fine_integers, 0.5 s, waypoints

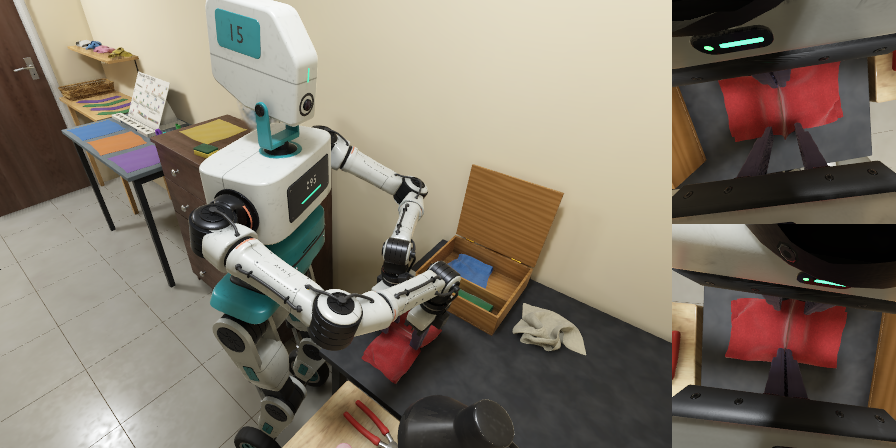R 463 -29 41, -12 4 -99, 35 94 -1, 2. L 378 5 41, 1 0 -100, -35 -94 0, 40. Base. Camera 543 -704 883, -35 74 -58, 91 42 0
46275,-2949,4076,-5373,-29637,-226,178,37832,494,4148,-30896,5543,-165,4018,0,0,0

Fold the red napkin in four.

46288,-2968,4078,-5374,-29635,-225,0,37750,469,3167,-30888,5541,-155,5192,-16,5,1
